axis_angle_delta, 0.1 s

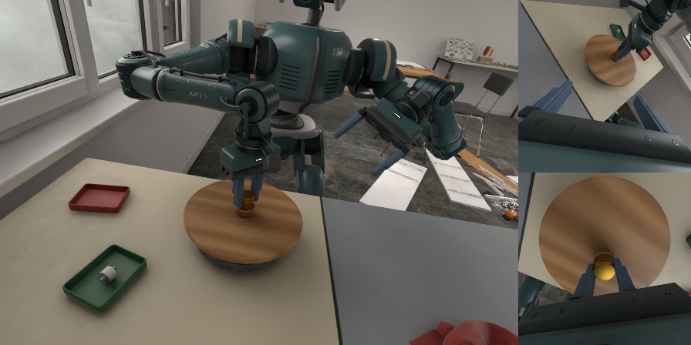R 465 -191 106, 0 0 -100, 52 -85 0, 33. L 412 50 206, 23 -74 -63, -81 -50 29, 110. Base. Camera 914 -251 460, -83 15 -54, 10 99 12

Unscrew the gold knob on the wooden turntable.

right position: 0.1 -0.1 0.0; rotation: 0.00 0.00 1.00 11.0; gripper: 4.4
left position: 0.0 0.0 0.0
base: 0.0 0.0 0.0
